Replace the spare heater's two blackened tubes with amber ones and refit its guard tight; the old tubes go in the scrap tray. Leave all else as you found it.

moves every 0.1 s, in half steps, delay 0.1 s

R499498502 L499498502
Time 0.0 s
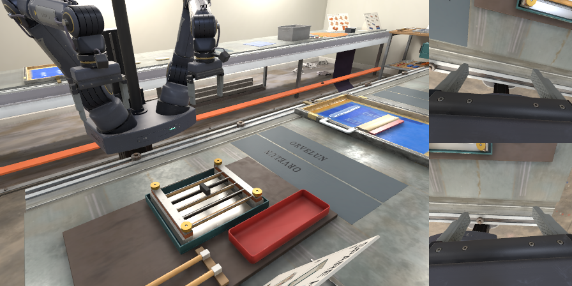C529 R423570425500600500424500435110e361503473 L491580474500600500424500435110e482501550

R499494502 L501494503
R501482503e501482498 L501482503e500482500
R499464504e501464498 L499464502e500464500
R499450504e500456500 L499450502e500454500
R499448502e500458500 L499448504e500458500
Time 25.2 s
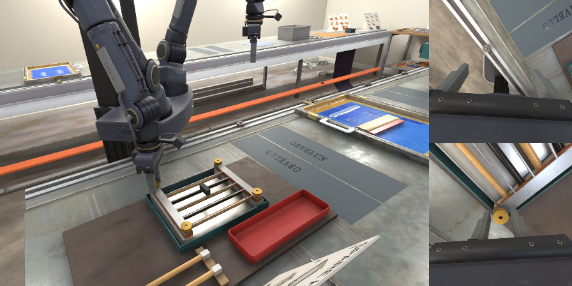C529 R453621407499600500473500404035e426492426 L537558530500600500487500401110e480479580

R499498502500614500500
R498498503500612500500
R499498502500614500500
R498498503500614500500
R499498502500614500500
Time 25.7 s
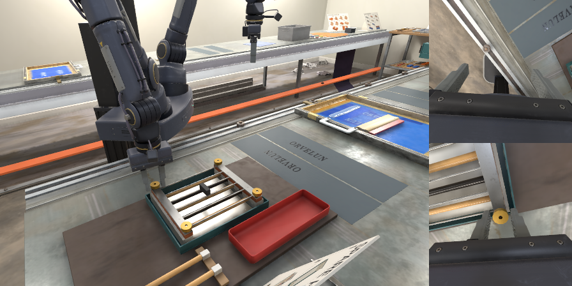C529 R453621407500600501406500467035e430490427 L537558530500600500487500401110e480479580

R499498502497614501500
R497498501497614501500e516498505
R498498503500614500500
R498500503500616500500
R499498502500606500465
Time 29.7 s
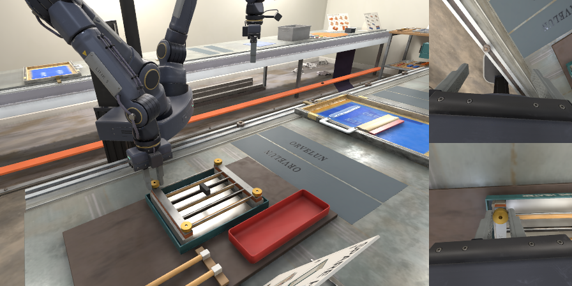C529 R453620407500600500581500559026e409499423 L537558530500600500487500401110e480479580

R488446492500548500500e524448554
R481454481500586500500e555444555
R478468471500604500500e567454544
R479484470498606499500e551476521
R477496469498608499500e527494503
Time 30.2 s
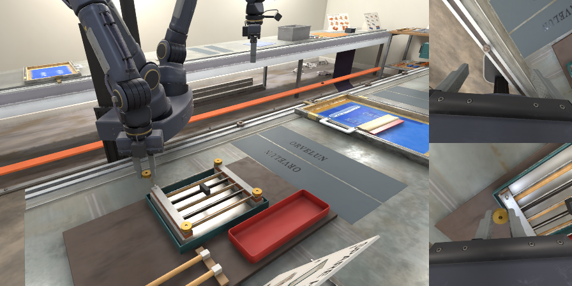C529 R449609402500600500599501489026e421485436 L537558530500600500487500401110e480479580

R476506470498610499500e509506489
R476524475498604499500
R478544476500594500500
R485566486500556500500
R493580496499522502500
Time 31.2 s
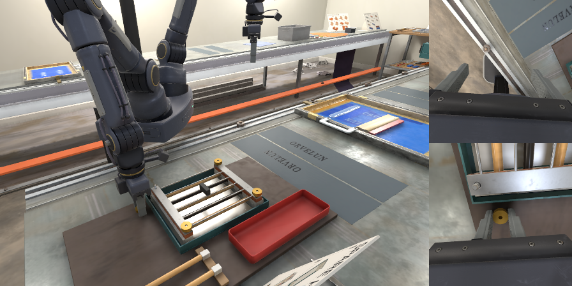C529 R444633395500600500556500417026e424501416 L537558530500600500487500401110e480479580

hold
hold
hold
hold
R499474502
R499448502
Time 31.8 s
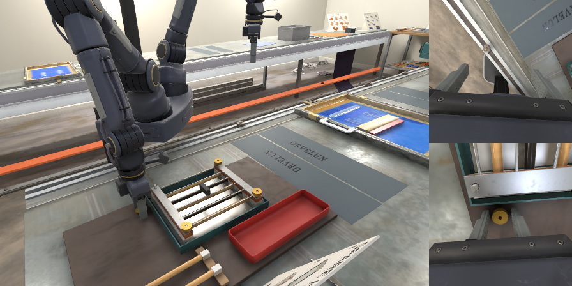C529 R444632395500600499556500417038e424501416 L537558530500600500487500401110e480479580

R496422502
R499412502501506498500
R508414495501534498500
R518428488500564500500
R525452483500588500500
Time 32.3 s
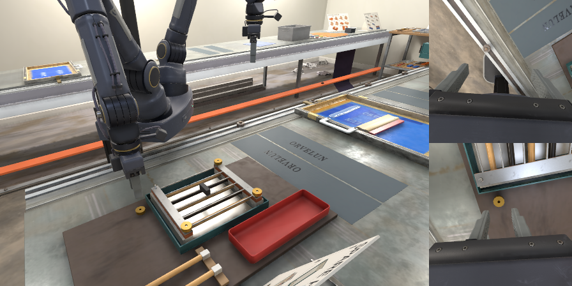C529 R446611393500600499534499406038e424488432 L537558530500600500487500401110e480479580

R528476480501600498500
R529490478501606498500e510506488
R528496480500606500500
R528498480500606500500
R529498481500608500500
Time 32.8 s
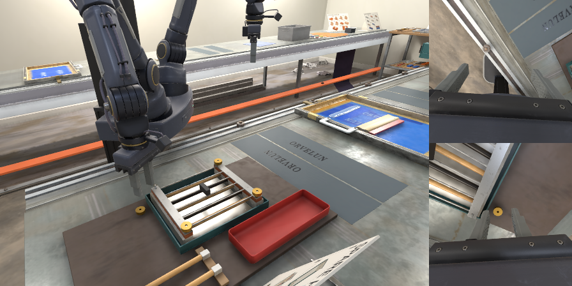C529 R453608388500600500451500413038e427488430 L537558530500600500487500401110e480479580

R529498481500608500500
R529498478498608499503
R528498480498606499500
R526498481499604497500e518510488
R528498480499606497500e519512486
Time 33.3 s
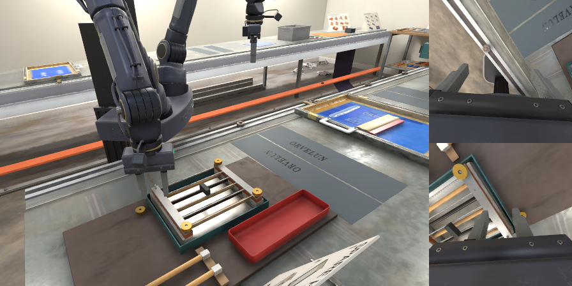C529 R461608382500600500400500494041e434490427 L537558530500600500487500401110e480479580

R529498478500608500500e525512488
R530498479500608500500
R530498479500608500500
R528498480498608499500
R528498480498604499500
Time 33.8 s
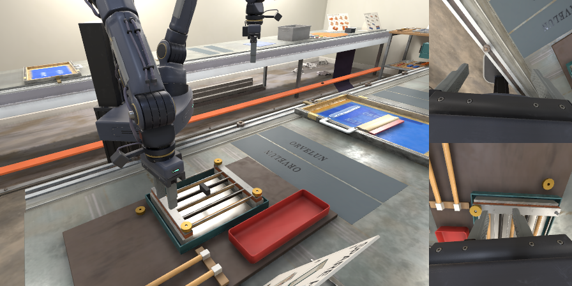C529 R469608375500600500441500581041e441494424 L537558530500600500487500401110e480479580

R528498480500604500500
R528498480500606500500e530514491
R528504480498606499500
R526508481498602499500
R521516485498580499500
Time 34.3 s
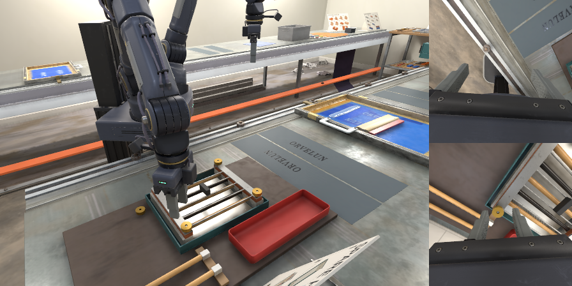C529 R478610369500600500543500590041e452498421 L537558530500600500487500401110e480479580

R514520490500558500500
R505514496500528500500
hold
R499498502498500499500
hold
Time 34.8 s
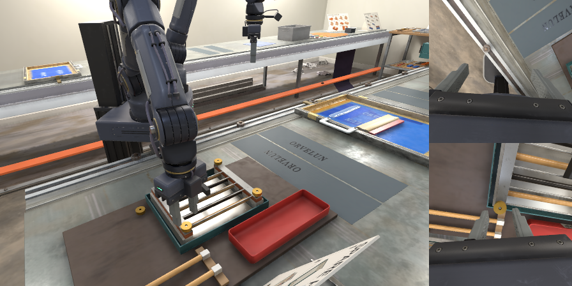C529 R480613367500600500566500575041e456501420 L537558530500600500487500401110e480479580

R498500503
R498512503500500500500
R497524501
R497530501
R497530501
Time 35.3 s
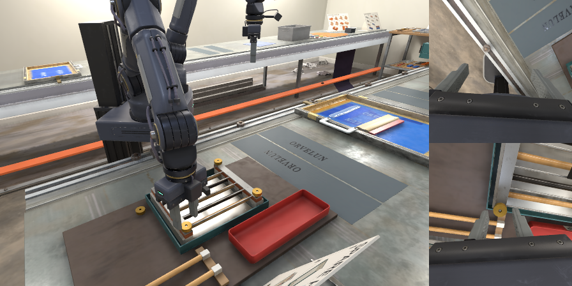C529 R480617367500600500566500575041e457502419 L537558530500600500487500401110e480479580

R498524503
R499518502
R499510502
hold
R499498502
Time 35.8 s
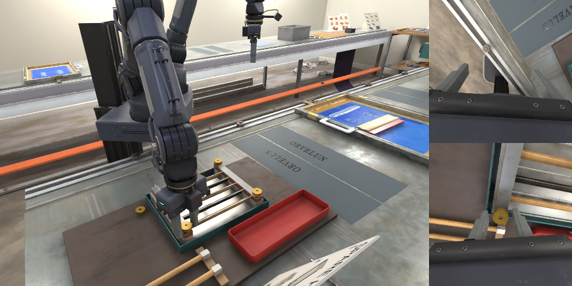C529 R480622367500600500566500575041e458506416 L537558530500600500487500401110e480479580

R499498502500500500460
hold
hold
hold
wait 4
R498496503500452500500
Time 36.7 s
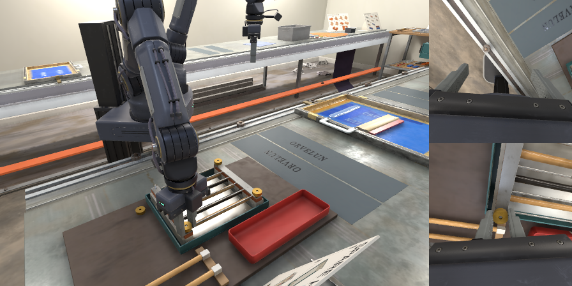C529 R480622367500600500566500575025e458506416 L537558530500600500487500401110e480479580

R498496503500402500500e470502488
R499496502500382500500
R499496502500380500500
R499496502500378500500
R499496502500382500500
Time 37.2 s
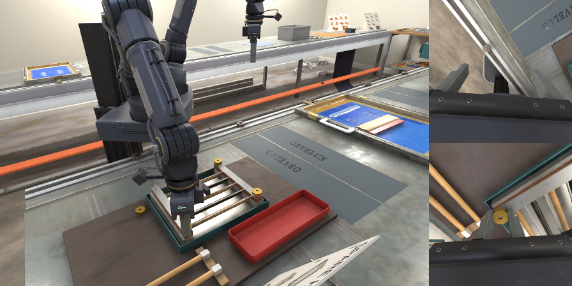C529 R480622367500600500481500598024e452506414 L537558530500600500487500401110e480479580

R499496502500380500500e467508485
R499496502500378500500
R499496502500380500500
R499496502500380500500
R499496502500382500500
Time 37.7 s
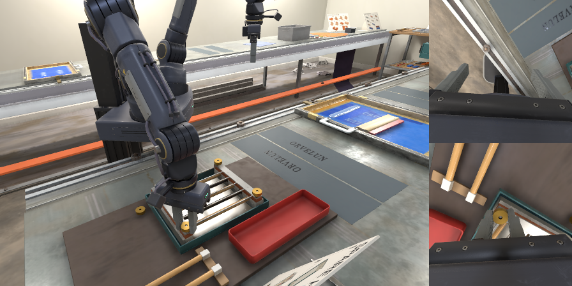C529 R480622367500600500403500526024e445508411 L537558530500600500487500401110e480479580

R499496502500378500500e470514488
R499496502500378500500
R499496502500380500500
R499496502500382500500
R499496502500380500500e473518487
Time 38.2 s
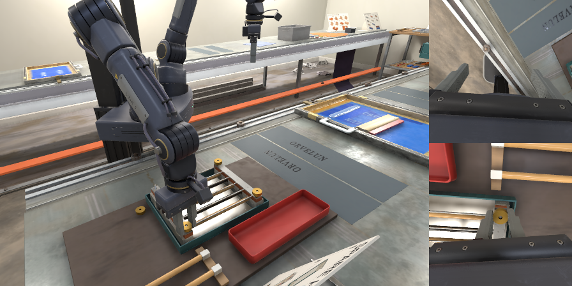C529 R480622367500600500434500424024e437511408 L537558530500600500487500401110e480479580

R499496502500380500500
R499496502500382500500
R499496502500382500500
R499496502500380500500e473520490
R499496502500378500500
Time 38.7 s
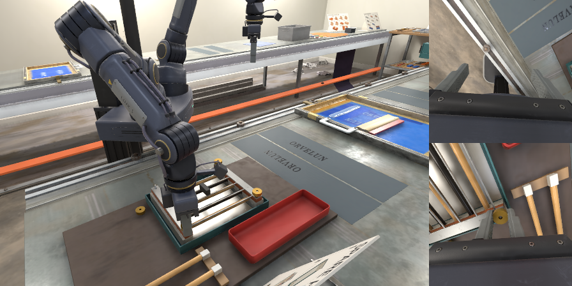C529 R480622367500600500539500408024e431515405 L537558530500600500487500401110e480479580

R499496502500386500511
R499496502500428500500
hold
R499498502500496500500
R498498503
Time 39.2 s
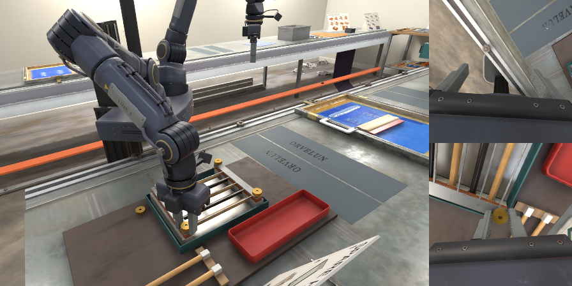C529 R480622367500600500587500451035e427518404 L537558530500600500487500401110e480479580

hold
R498498503500508500500
R499498502500548500500e506496502
R499498502498590499500
R499498502498612499500
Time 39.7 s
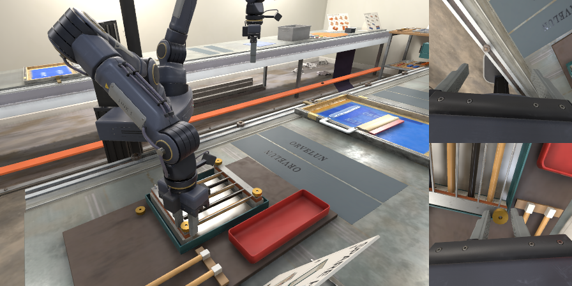C529 R480622367500600500566500425035e428517404 L537558530500600500487500401110e480479580

R498498503500616500500e521484509
R498496503500616500500
R499498502500614500500
R499496502500612500500
R499498502501612498500e519490508
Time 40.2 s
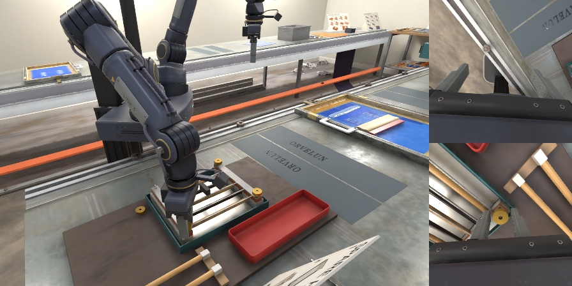C529 R480622367499600500464500407035e435512407 L537558530500600500487500401110e480479580

R499498502499612497500
R499498502500616500500
R498496503500614500500
R499498502500614500500e522490507
R499498502500614500500
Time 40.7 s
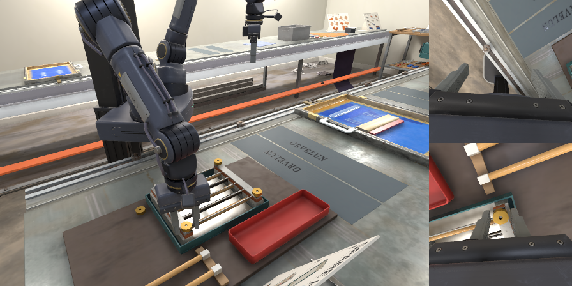C529 R480622367500600500403500475035e440510409 L537558530500600500487500401110e480479580

R496498502500614500500
R499496502498614499500
R499496502498614499500e522494510
R498498503500614500500
R496500502501614498500
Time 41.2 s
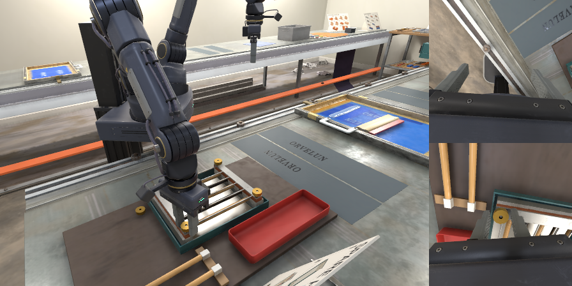C529 R480622367500600500432500573035e447507412 L537558530500600500487500401110e480479580

R499498502500614500500
R499498502500614500500
R501498503498614499500e525496509
R499498502498608499465
R498498503500564500500
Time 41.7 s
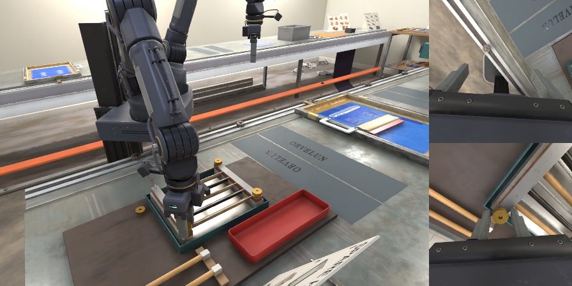C529 R480622367500600500540500592035e455506415 L537558530500600500487500401110e480479580

R499498502500524500500
hold
R498496503500492500500
R498496503500450500500
R498496503500404500500
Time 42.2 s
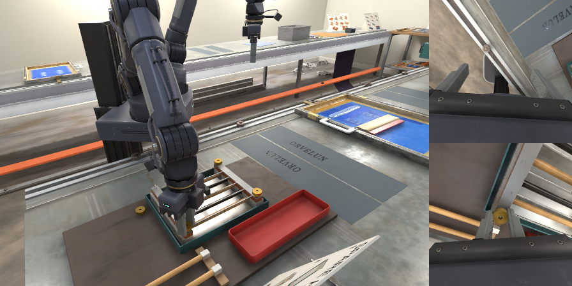C529 R480622367500600500544500590024e456506415 L537558530500600500487500401110e480479580

R498496503500382500500
R499496502500382500500e467508485
R499496502500380500500
R499496502500378500500
R499496502500380500500
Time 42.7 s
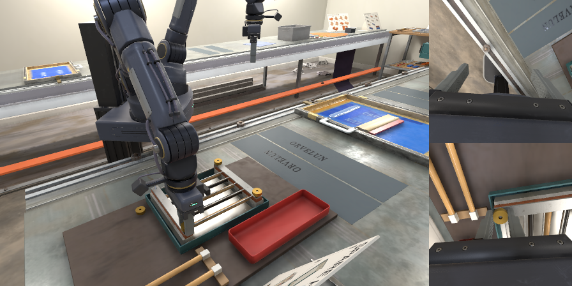C529 R480622367500600500441500581024e449507412 L537558530500600500487500401110e480479580

R499496502500382500500
R499496502500380500500e470512488
R499496502500378500500
R499496502500380500500
R499498502499378502500
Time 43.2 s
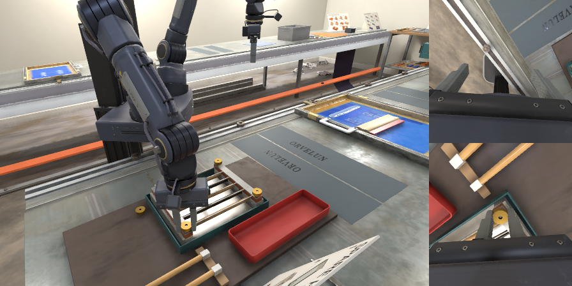C529 R480622367500600500402500483024e442509410 L537558530500600500487500401110e480479580

R499498502499380502500e473514487
R499498502500380500500
R499498502500382500500
R499498502500380500500
R499498502500380500500e473518490
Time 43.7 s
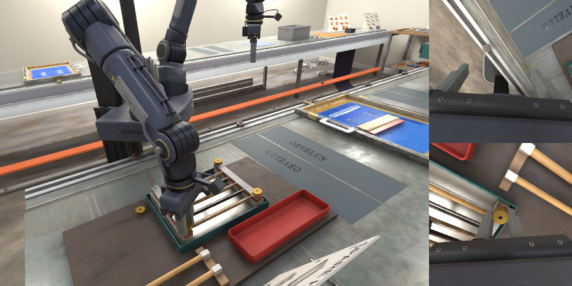C529 R480622367500600500473500404024e435512407 L537558530500600500487500401110e480479580

R499498502500382500500
R499498502500380500500
R501498503500380500500e475520491
R501498503500382500500
R499498502500388500511
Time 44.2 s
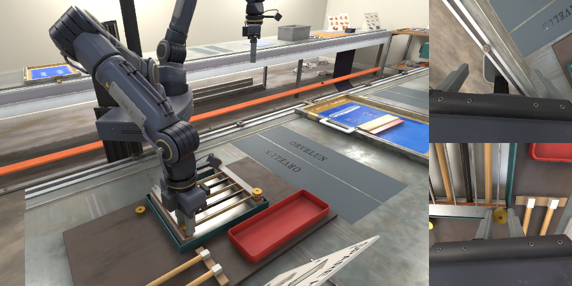C529 R480622367500600500582500442024e427518404 L537558530500600500487500401110e480479580

R499498502500430500500
hold
hold
R498498503500500500500
R498498503
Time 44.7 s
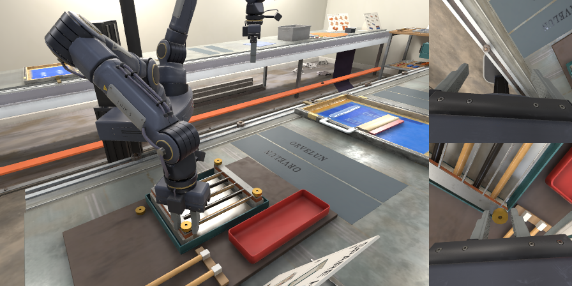C529 R480622367500600500595500470035e425519403 L537558530500600500487500401110e480479580

hold
hold
R499498502500548500500
R499498502498596499500e513488506
R499496502498612499500
R498498503500614500500
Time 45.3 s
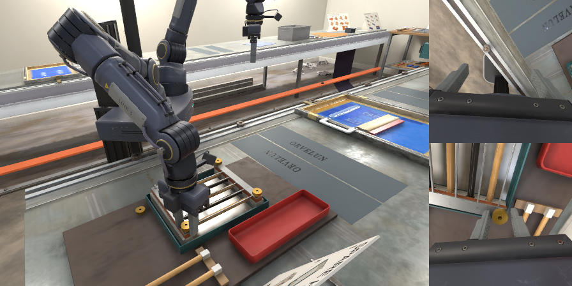C529 R480622367500600499566500425035e428517404 L537558530500600500487500401110e480479580

R498496503500616500500
R499496502500614500500
R499498502501614498500e520488506
R499498502500616500500
R496498502500614500500
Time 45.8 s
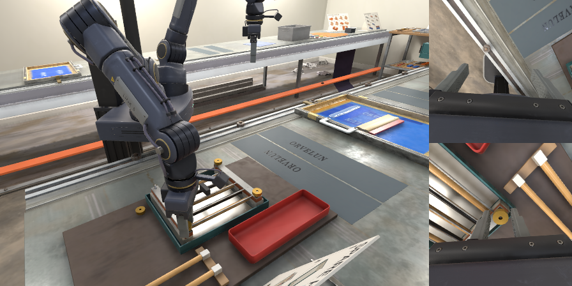C529 R480622367500600500475500403035e433513406 L537558530500600500487500401110e480479580

R499498502498616499500e521488509
R499498502498616499500
R498498503501614498500
R498496503501612498500
R499496502500614500500
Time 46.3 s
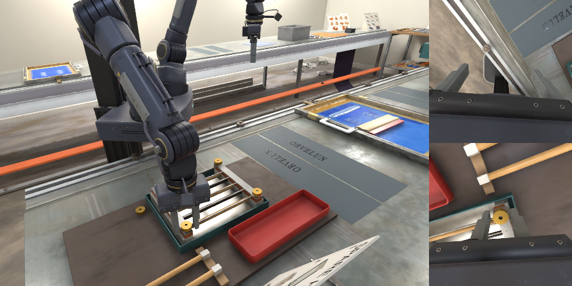C529 R480622367500600500401500486035e441509409 L537558530500600500487500401110e480479580

R499498502500616500500e523494508
R499498502500614500500
R496498502500614500500
R499496502498614499500
R499498502500614500500
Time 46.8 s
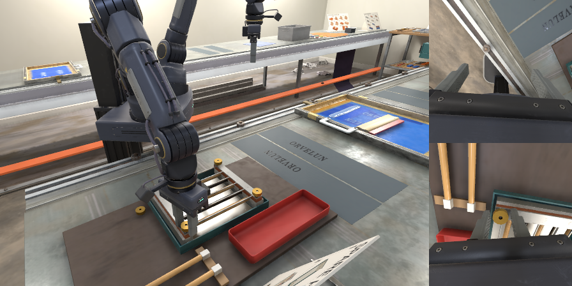C529 R480622367500600500432500574035e447507412 L537558530500600500487500401110e480479580

R499498502500614500500e523496508
R499498502500612500500
R498498503498606499465
R501498503498568499500
R499498502500524500500
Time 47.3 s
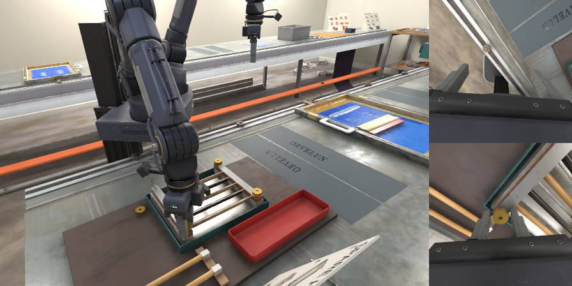C529 R480622367500600500526500597035e454506415 L537558530500600500487500401110e480479580

hold
hold
hold
R498498503500490500500
R498498503500450500500
